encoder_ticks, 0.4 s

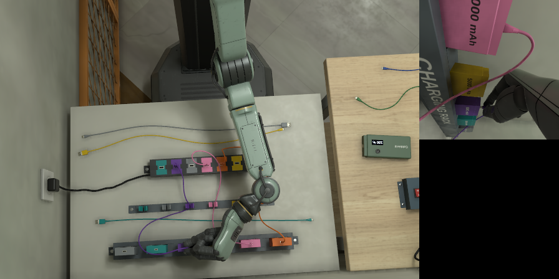R joints -12 18 66 -88 -63 33, 706 -107 969, 8 -93 -35, 94 -4 32, 0, tips 17 47 149, 23 64 151, 8 55 76, -14 52 67. Torso joints 761. Base. Camera 668 -54 2269, -20 1 -98, 5 100 0
1908,2253,2796,1049,1336,2420,0,17,47,149,23,64,151,8,55,76,-14,52,67,761,0,0,2048

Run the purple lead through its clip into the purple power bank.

1908,2255,2789,1047,1336,2425,0,22,73,139,27,37,139,8,54,76,-14,52,67,761,0,0,2048
